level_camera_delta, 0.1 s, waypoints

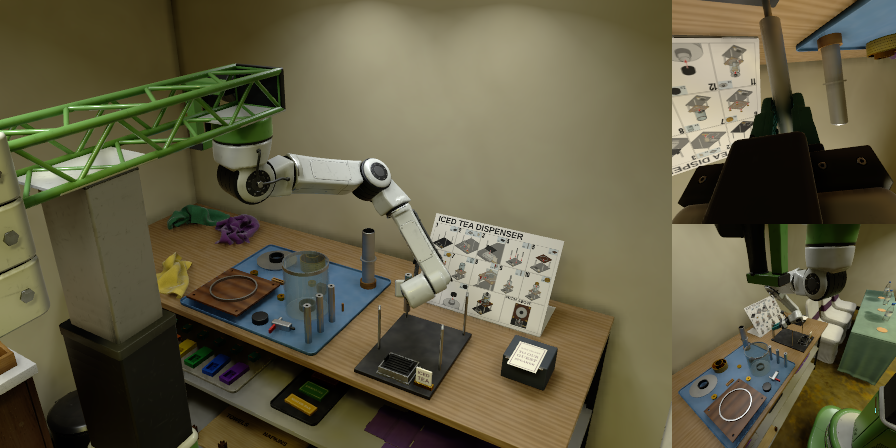R 207 939 1555, 2 46 89, -100 -1 2, 21. Base. Camera 1073, -1 42 91, 100 2 0

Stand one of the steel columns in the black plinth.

R500528500500501499479 B500500500
